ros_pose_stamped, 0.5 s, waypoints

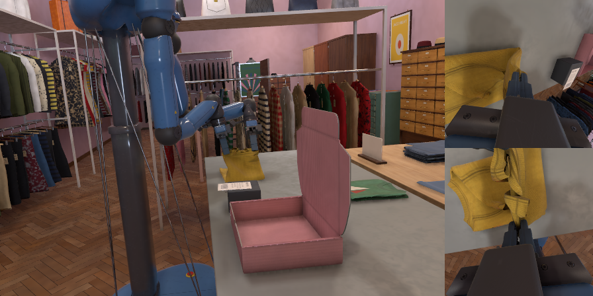R 301 27 127, 19 -3 -98, 0 -100 3, 8. L 432 32 127, 0 -57 -82, -10 -82 57, 3. Base. Camera 203 -1455 430, 5 98 -19, 100 -7 -7
right_pose: {position: {x: 0.3013, y: 0.0266, z: 0.1270}, orientation: {x: 0.995, y: 0.001, z: 0.095, w: 0.015}}
right_gripper: {position: 0.0081}
left_pose: {position: {x: 0.4316, y: 0.0319, z: 0.1266}, orientation: {x: 0.953, y: -0.049, z: 0.016, w: 0.299}}
left_gripper: {position: 0.0026}
base: {forward: 0.0000, left: 0.0000, turn_left: 0.000}

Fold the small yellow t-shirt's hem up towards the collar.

right_pose: {position: {x: 0.3005, y: 0.0619, z: 0.1028}, orientation: {x: 0.996, y: 0.001, z: 0.094, w: 0.013}}
right_gripper: {position: 0.0073}
left_pose: {position: {x: 0.4308, y: 0.0682, z: 0.1018}, orientation: {x: 0.953, y: -0.048, z: 0.015, w: 0.300}}
left_gripper: {position: 0.0000}
base: {forward: -0.0004, left: 0.0000, turn_left: 0.000}
